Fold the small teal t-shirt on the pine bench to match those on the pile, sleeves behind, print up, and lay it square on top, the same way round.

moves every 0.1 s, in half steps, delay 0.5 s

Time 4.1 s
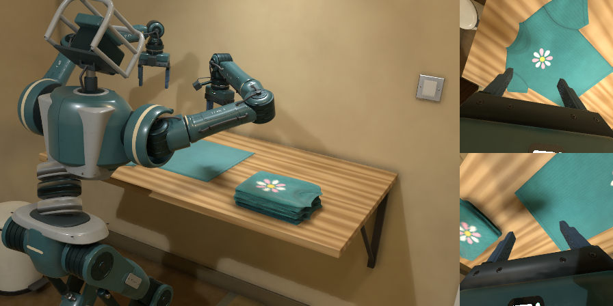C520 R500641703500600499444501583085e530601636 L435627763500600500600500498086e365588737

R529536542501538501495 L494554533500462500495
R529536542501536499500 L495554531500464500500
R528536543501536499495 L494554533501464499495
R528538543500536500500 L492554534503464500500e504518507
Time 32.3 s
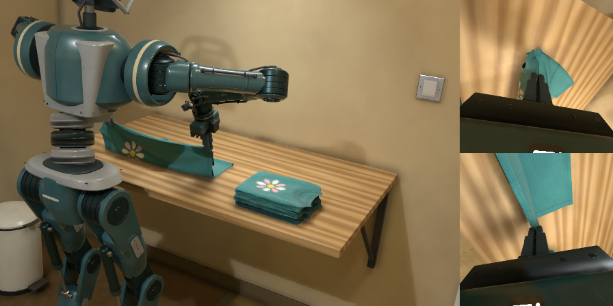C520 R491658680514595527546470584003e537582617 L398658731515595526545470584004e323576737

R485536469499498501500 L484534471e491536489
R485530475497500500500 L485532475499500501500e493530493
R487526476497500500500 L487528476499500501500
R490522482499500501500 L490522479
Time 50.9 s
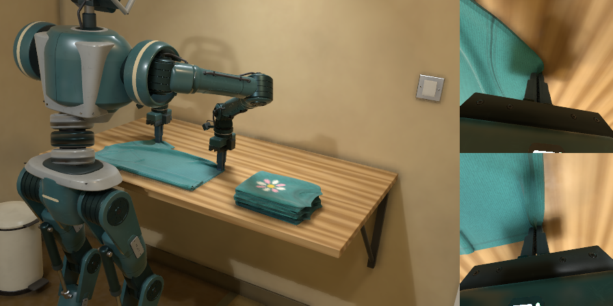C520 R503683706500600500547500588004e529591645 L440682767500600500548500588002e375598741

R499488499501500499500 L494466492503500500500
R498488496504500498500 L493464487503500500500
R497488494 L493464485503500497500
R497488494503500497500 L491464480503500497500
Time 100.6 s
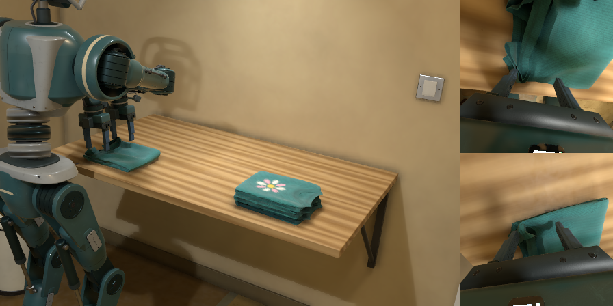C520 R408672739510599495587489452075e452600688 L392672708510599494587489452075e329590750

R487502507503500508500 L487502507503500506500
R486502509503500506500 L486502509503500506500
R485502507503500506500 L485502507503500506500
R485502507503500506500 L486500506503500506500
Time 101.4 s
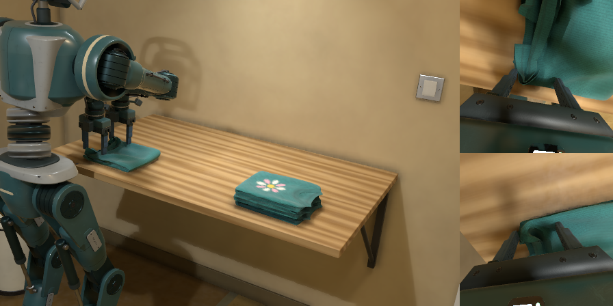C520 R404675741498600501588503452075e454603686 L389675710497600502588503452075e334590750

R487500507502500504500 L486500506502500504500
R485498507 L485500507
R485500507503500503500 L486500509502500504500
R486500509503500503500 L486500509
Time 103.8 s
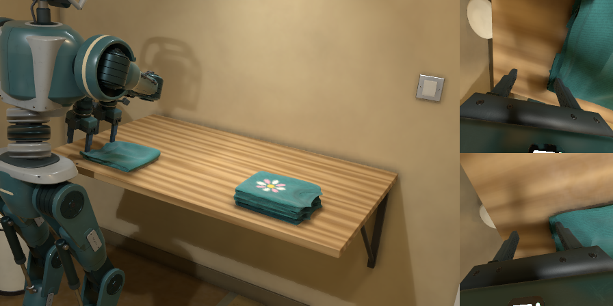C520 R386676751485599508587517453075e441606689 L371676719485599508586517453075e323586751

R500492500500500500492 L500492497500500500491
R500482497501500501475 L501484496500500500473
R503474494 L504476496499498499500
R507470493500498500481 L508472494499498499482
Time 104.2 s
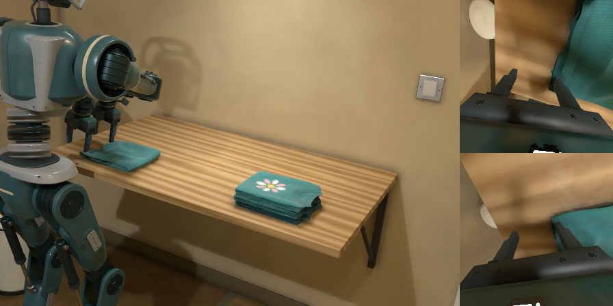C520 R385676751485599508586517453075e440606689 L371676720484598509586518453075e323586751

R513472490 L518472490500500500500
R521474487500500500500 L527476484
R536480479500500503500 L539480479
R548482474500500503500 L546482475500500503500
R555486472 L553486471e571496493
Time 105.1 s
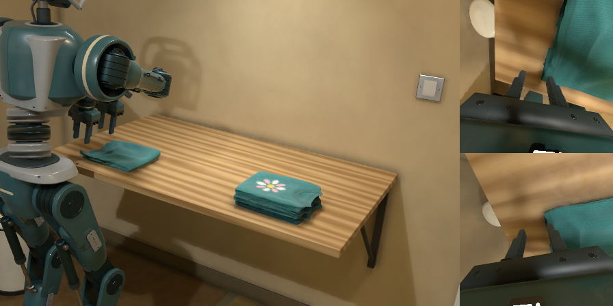C520 R390667747484598509587518453043e450602688 L376667716485598508587517453043e328583751

R550502473 L550502473
R550504471 L552502472
R550502471500500500500 L552502472500500500500
R552502472 L550502473
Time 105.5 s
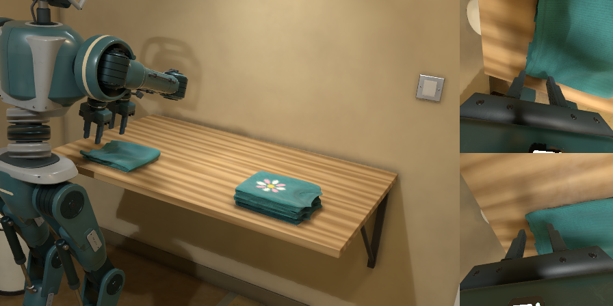C520 R402665741483598510586520454043e463602682 L388665710483598509586519453043e342583749

R550502473 L550502473
R550504473500500503500 L552502472501500501500
R549504472 L550504471
R550506471 L549506472
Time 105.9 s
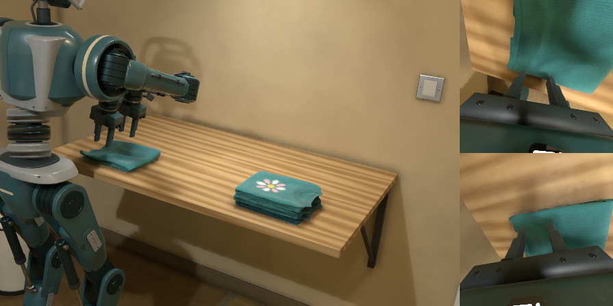C520 R413665735482598510586520453043e473601675 L399665704482598509586520453043e354585745

R549508472 L548508474500500500500
R548512474500500500500 L546512475
R543516478501500501500 L543514478501500501500
R538516481 L536514482
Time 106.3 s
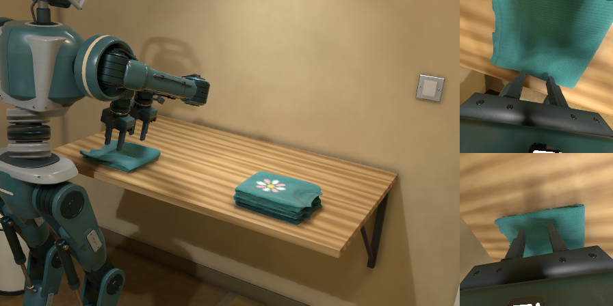C520 R425666729481598510586521453043e483601664 L411666698481598510586521453043e368588738

R529512484 L529512484
R522510488 L522510488
R517508491 L515508493
L508504497
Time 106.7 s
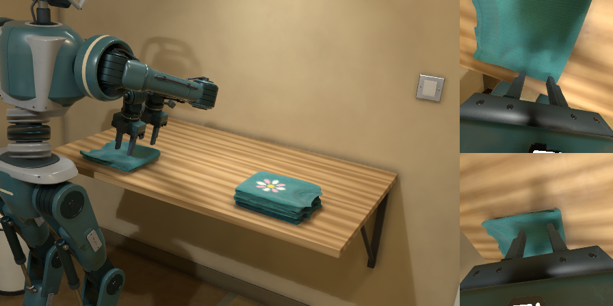C520 R435668723481598510586522453043e489601656 L421668692481598510586522454043e376591730

hold
hold
R499506499 L499506499
R499512499 L500512500
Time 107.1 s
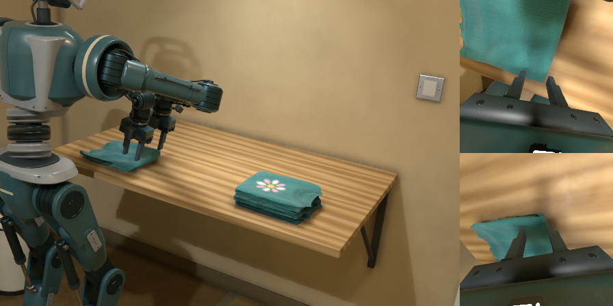C520 R441670720480597511586522454043e491602651 L427670689480597510586522454043e380593726

R499518499 L500518500
R499520499 L501520499
R497522497 L501522499
R497522497 L501522499
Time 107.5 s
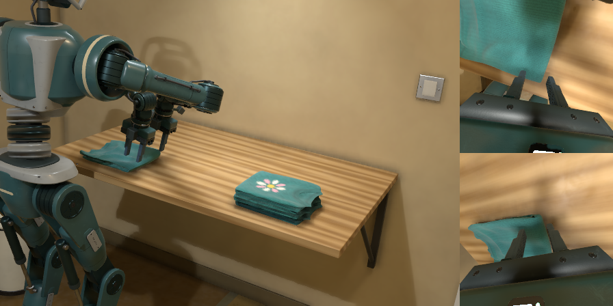C520 R441671720480597511586522454043e491602651 L427671689481598510586522454043e380593726

R497520497 L500520500
R499514499 L500516500
R500508500
hold
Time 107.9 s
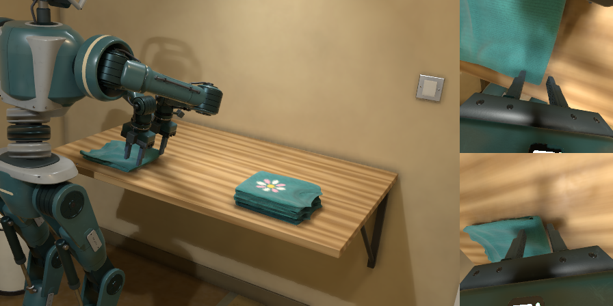C520 R441675719480597511586522453043e490604651 L427675689480598510586522454043e381595725

hold
hold
L500502500
R500504500
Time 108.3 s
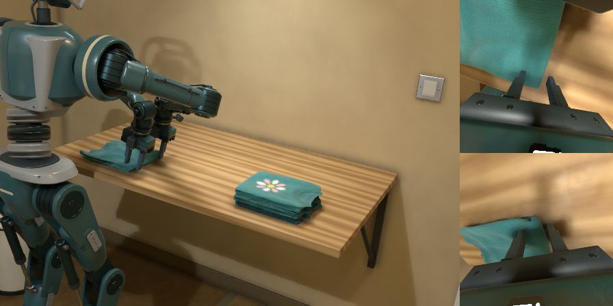C520 R441678719480597511586522453043e490605651 L427678688480598510586522454043e381597724

R500506500 L499504501
R497506500 L499506501
R497506500 L497506500
L499506499
R500506500 L500506500
R499506501 L499504501
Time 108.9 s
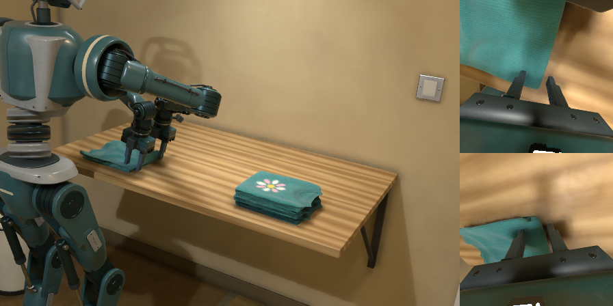C520 R441679719480597511586522453043e490605651 L427679688481598510586522454043e381597724

R499506501 L499504501
R500506500 L499506501
R500506500
R500506500 L499504501
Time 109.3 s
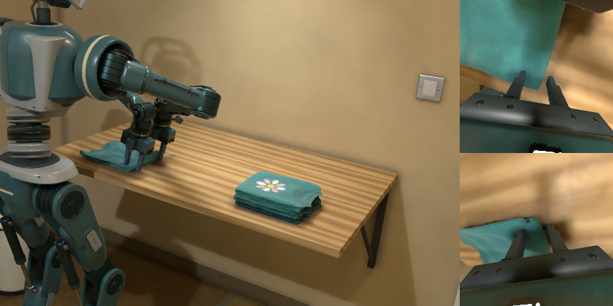C520 R440680719480597511586522453043e489606651 L427680688480598510586522454043e381598723

R499504501 L499504501
L499504501501500501500
hold
hold
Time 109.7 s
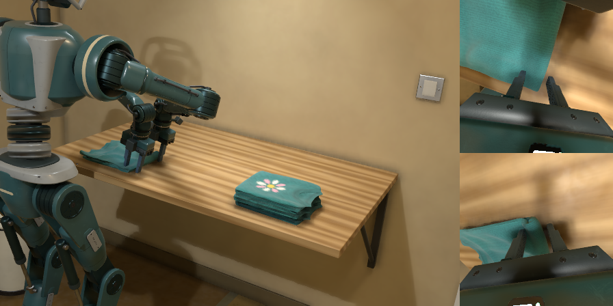C520 R440681719480597511586522453043e489606652 L427681689481598510586522454043e381599723

R499504501500500503495 L499504501500500500496
hold
R496502502500500500495 L496502504501500501495
R494502503 L494502503
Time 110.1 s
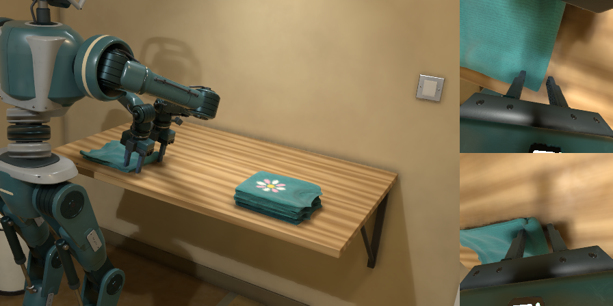C520 R440681719481598511586522453043e489607652 L427681689480597511586522454043e381599723

R494502503500500500495 L494502503500500500495
L494502503
R497502503500500500495 L496502504500500500496
R496502502 L497502503
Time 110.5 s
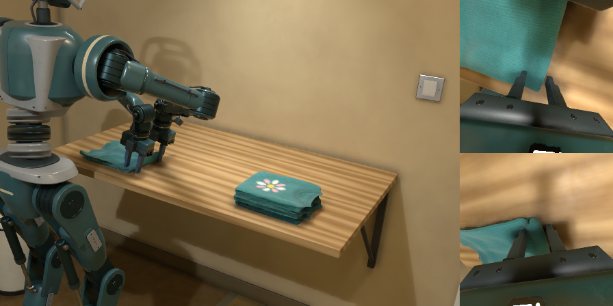C520 R440681719480597511585523453035e489607652 L427681689481597511586522454035e381599723

R496504502500500500495 L496502502500500500495
R496504502 L494502503
R497504503500500500496 L496502504499500501495
R497502503 L496502504
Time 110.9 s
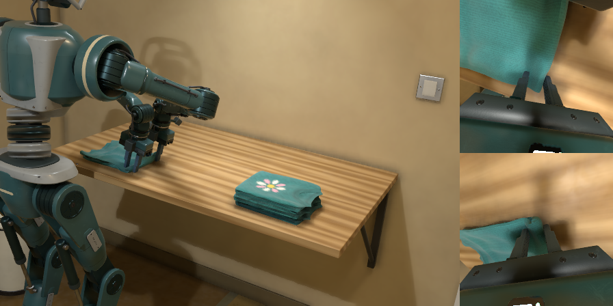C520 R439681720480597511585523453026e488607653 L425681689480597511586522454026e380599724

R496504502500500500494 L494504503500500500494
R496504502 L494502503
R496504502499500499495 L494504503500500500496
R496504502 L494504503
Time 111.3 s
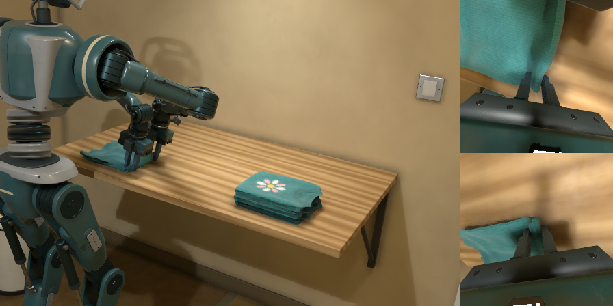C520 R438681720480597511585523454018e488607653 L425681690480597511586522454019e379598725

R496504502500500500496 L494504503500500500496
R496504502 L496502504
R496504502 L496504504
hold
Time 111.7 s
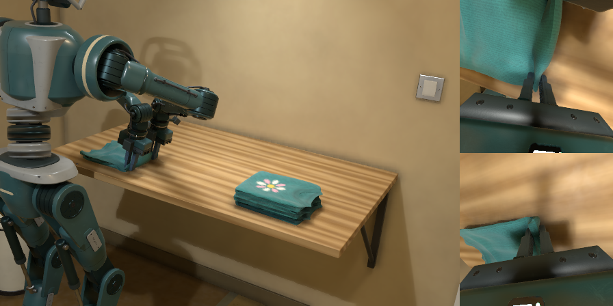C520 R437681721480597511586523454010e488607654 L424681690480597511586522454011e379598726

hold
R500506500
L499504501
hold
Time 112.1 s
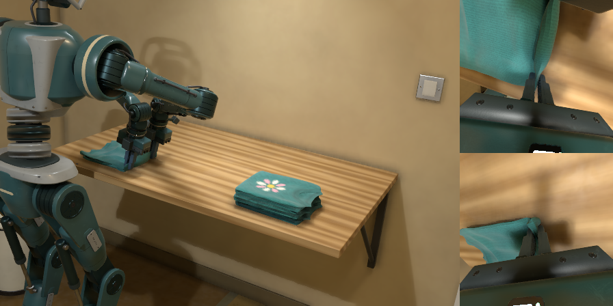C520 R436681721480597512586523454008e487607654 L423680691480597511586522454008e378598726

hold
hold
hold
hold
hold
L500504500
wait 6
L499506501
hold
L500504500
hold
hold
hold
hold
hold
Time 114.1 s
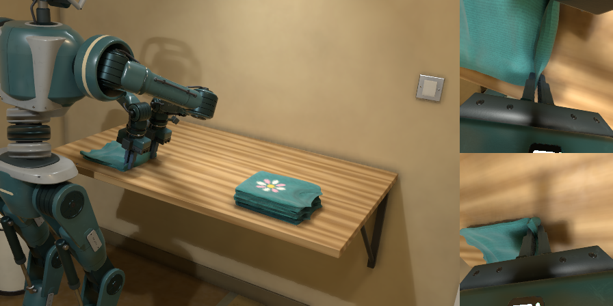C520 R436681722480597512586523454008e487607654 L423680691481597511586522454007e378597727

L497506500
hold
L500504500
hold
hold
hold
L499506501
hold
hold
L500504500
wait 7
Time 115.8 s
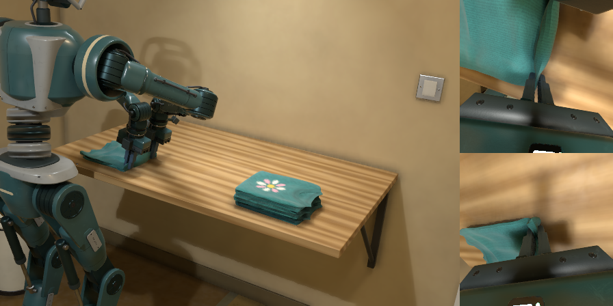C520 R436681722480597512586523454008e487607654 L423680691480597511586522454007e378597727

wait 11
R500500500 L497500500
R499496501497500500500 L497494500
R499488501 L499488501499500501500
R499480501 L500480500
R500472500499502499500 L500474500
R500466500 L500468500
R500462503499500499500 L499462501499500499500
R499458501498500496500 L499458501498500496500
R499454501497500494500 L499456499497500494500
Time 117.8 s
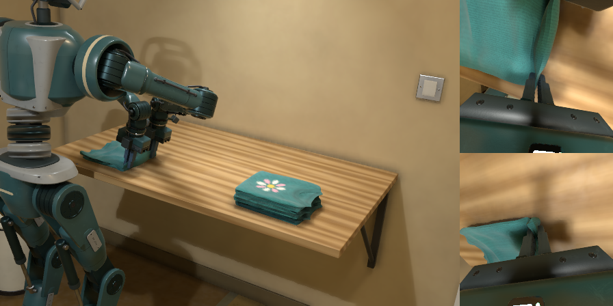C520 R436680722480597510586523454008e487607655 L423679691480597511586523454007e378597727

R499452501497500494500 L499454499497500494500
R499452501497500494500 L500454500496500496500
R499452501497500494500 L500454500497500494500
R499452501497500494500 L499452501497500494500
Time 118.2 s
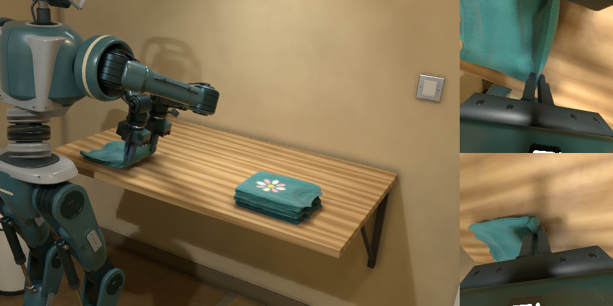C520 R436672722481598509586521453008e488603656 L423671691481598510586522453007e377592730

R499454501494500494500 L499452501497500494500
R499452501497500494500 L500454500496500496500
R499452501497500494500 L501454499496500496500
R500452500497500494500 L501454499497500494500
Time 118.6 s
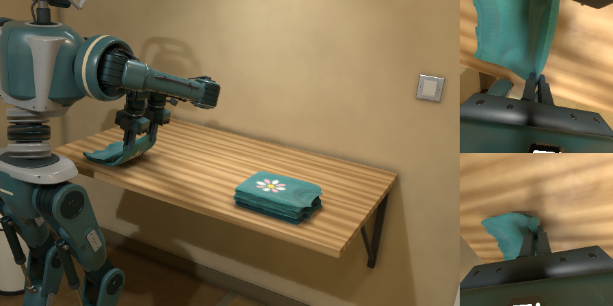C520 R436663722485599508586517453008e489599657 L423663691484598508586518453007e375588732

R500452500496500493500 L500452500497500494500
R501454499496500493500 L501454499497500494500
R503452500496500493500 L504454498496500493500
R504452498496500493500 L506454497496500493500
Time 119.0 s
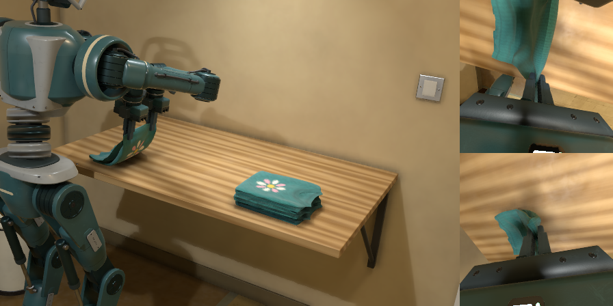C520 R436652722489599505587512452008e488593661 L422651691489599505587512452007e371581736

R506452497496500493500 L507452496496500493500
R507452496497500494500 L507452496497500494500
R507452496497500494500 L507454496497500494500
R508454494496500493500 L510456496496500493500
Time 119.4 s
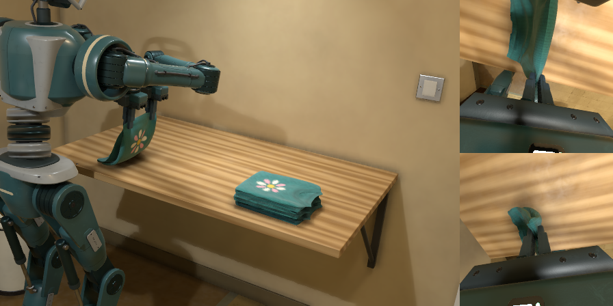C520 R436643722494600503588507452008e488589663 L423643691493600504588508452007e369577737

R510456496496500493500 L508456494496500493500
R510456496496500493500e497466503 L511456494497500494500e496490502
R511456494497500494500e499466501 L513456493497500494500e499480499
R514458491496500496500e501460496 L514460491497500494500e506482494
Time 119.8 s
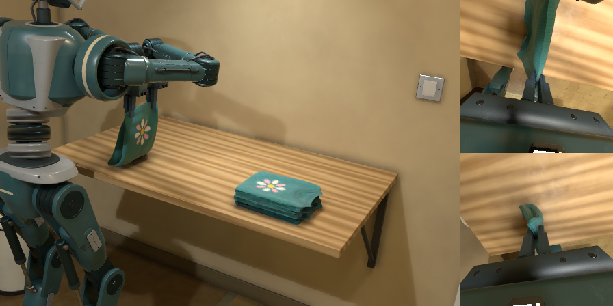C520 R437631722499600500588501452008e487582665 L424631690498600501588502452007e367572739

R517460491496500496500e503454491 L517460491497500494500e507480493
R517466491497500494500e501464493 L518466490
R517468491e503464489 L517470491497500497500
R514474491497500497500e503466489 L515476493498500496500
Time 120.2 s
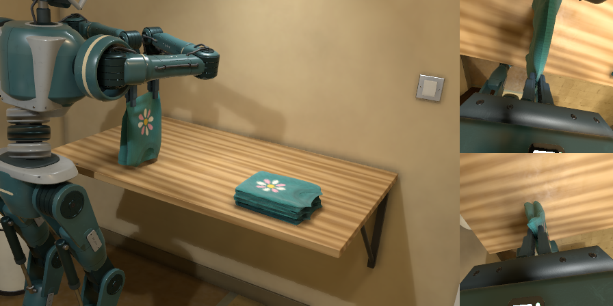C520 R439622721504600498588495452008e487575666 L426622689503600498588496452007e366569739

R513478493e501472490 L513480493498500496500
R510484496498500496500 L508484494
R507488496 L507488496499500499500
hold
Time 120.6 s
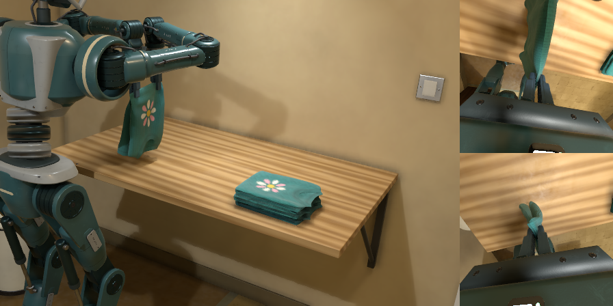C520 R443614719507600495588491453008e487567664 L430614688506600496588493452007e368565737

hold
hold
hold
hold
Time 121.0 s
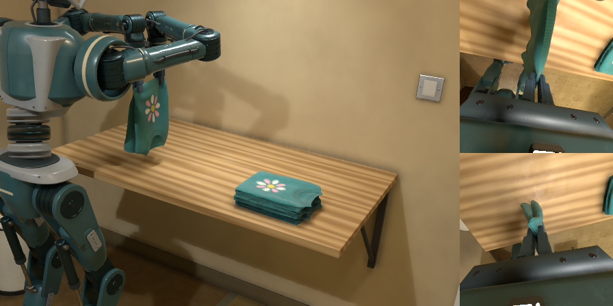C520 R445610717509599494587489453008e487563662 L432610686508600495587491452007e369564736

hold
hold
hold
hold
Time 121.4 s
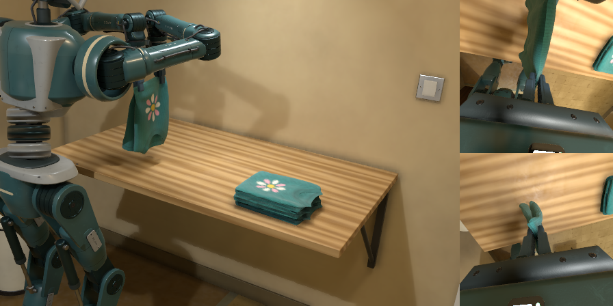C520 R445610717509599494587489453008e488563662 L432610686508600495587490452007e369564736

hold
hold
hold
hold
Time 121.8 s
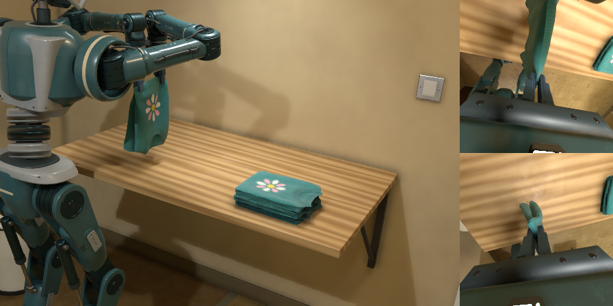C520 R445610717509599494587489453008e488563662 L432610686508600495587490452007e369564736

hold
R504498498499500499500 L504498498499500499500
R508496497497500497500e498482496 L508496497498500496500
R515492495497500494500e497474494 L514494494496500493500
R518490493497500492500e498476493 L518492493496500490500
R520490491496500490500e497478494 L521490492496500490500
R522490491496502490500e496478496 L521490492496500490500
R522490491494502492500e496476493 L521490492496500490500
R522490491494500492500e496474493 L521490492494500489500
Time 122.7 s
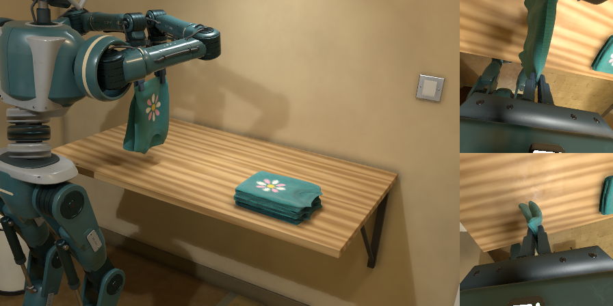C520 R446609717510599493587488453008e487561662 L433609686510599494587489453007e369564736

R521490492496500490500e494476494 L522490491494500489500
R521488492496500490500e494478494 L521490492496500490500
R521490492496500490500e494478494 L521490492496500490500
R521490492494500492500e494478494 L520490494496500490500
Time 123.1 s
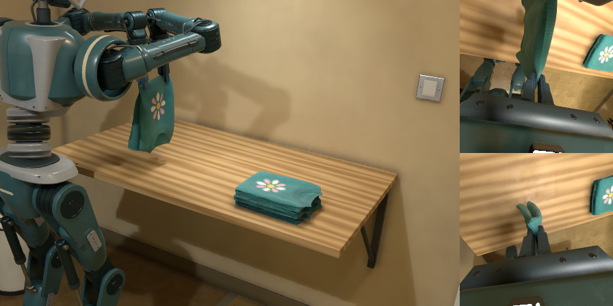C520 R451607715517598490586480453008e487555660 L438607684517598491586481453007e370564735

R514492494496500493500e493480496 L514494494496500493500
R510494496497500494500e494484497 L510496496497500494500
R506498497e497490497
L503498500
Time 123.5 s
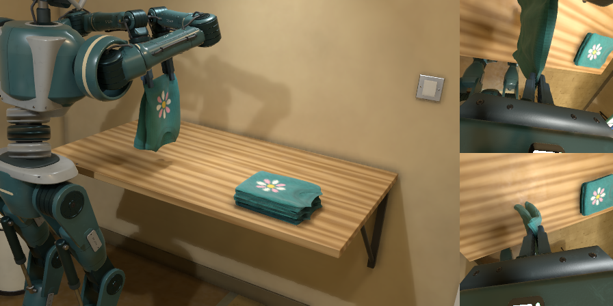C520 R456605713524596487584473454008e486550658 L442605682524596487584473454007e371565735

hold
hold
hold
hold
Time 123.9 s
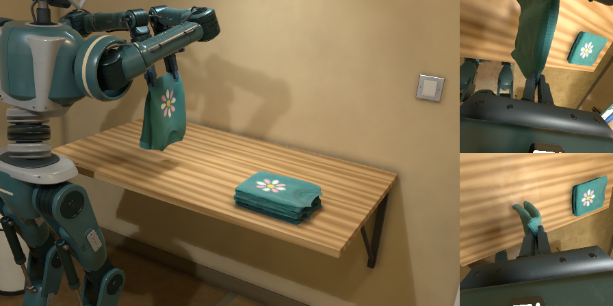C520 R459604712528595484583468454008e485547658 L445604681528595485583468455007e371566735

B500499500
B500496500
B500493500
B500491500
